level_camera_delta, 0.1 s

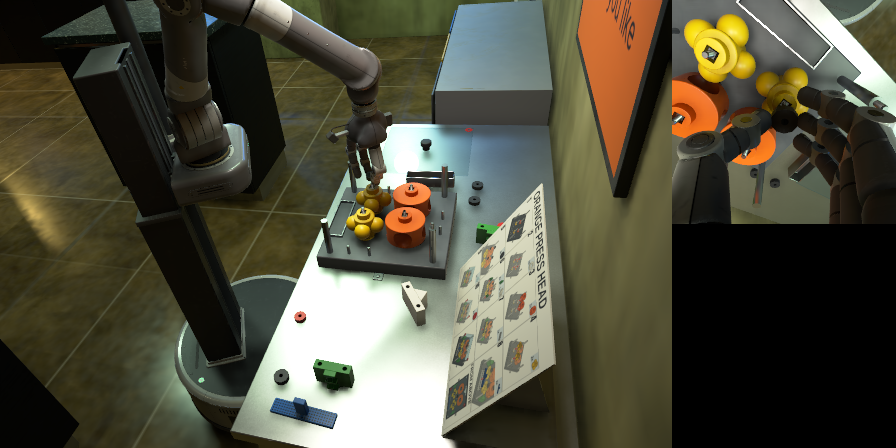R -4 700 1051, 0 100 3, -33 -3 94, 27, tips 0 -25 176, 30 22 177, 0 25 178, -30 23 178. Base. Camera 863, -9 63 77, 99 14 0

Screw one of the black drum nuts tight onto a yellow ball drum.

R498505500500500500485t500501500i500500500m500496499r500500500 B500500500
